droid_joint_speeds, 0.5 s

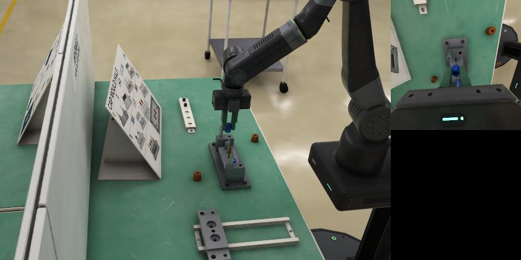R joints 9 30 100 0 50 82, 463 -126 127, 1 0 -100, -100 1 -1, 18. Torso joints 444. Base. Camera 797 1026 917, -16 -81 -56, -99 17 4

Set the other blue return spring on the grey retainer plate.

[0.00, 0.13, 0.05, 0.00, -0.18, 0.00, 1.00, 0.000, 0.000, 0.000, 0.000]
